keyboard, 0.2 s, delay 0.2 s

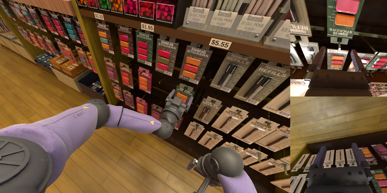R 188 491 75, 0 100 0, -80 0 59, 68. L 153 382 341, 53 1 85, -85 0 53, 68. Camera 935, 0 75 66, 100 0 0

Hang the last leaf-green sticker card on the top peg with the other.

-
